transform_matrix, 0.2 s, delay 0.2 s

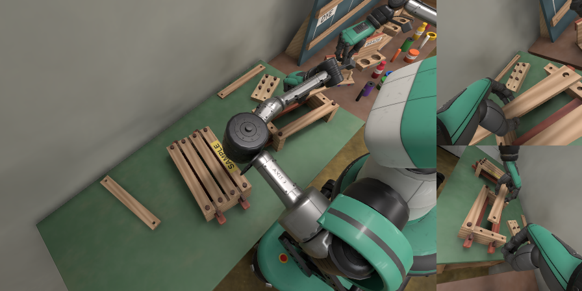R 395 -423 195, 3 3 -100, 50 87 4, 0, tips 15 44 122, 24 51 126, 6 52 126, -10 42 60, -21 41 54. L 428 -177 164, 1 1 -100, -96 30 0, 33, tips 15 -20 124, 24 -68 126, 6 -68 125, -10 -43 56, -22 -41 51. Base. Camera 157 421 828, 41 -32 -85, -69 -72 -6
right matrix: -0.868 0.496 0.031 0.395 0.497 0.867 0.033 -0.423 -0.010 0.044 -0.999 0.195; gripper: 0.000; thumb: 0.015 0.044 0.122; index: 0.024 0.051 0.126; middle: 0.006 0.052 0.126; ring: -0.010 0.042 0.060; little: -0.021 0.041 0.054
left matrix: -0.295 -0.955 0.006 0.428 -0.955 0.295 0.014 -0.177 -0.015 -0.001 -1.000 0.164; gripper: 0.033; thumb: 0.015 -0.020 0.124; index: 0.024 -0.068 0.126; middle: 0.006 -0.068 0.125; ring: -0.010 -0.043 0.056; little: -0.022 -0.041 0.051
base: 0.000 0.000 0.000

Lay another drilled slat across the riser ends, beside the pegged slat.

right thumb: 0.016 0.046 0.122; index: 0.024 0.050 0.125; middle: 0.006 0.050 0.125
left matrix: -0.202 -0.979 0.010 0.414 -0.979 0.203 0.015 -0.191 -0.017 -0.007 -1.000 0.129; gripper: 0.018; thumb: 0.016 -0.036 0.121; index: 0.023 -0.060 0.124; middle: 0.006 -0.061 0.123; ring: -0.010 -0.042 0.056; little: -0.021 -0.041 0.051
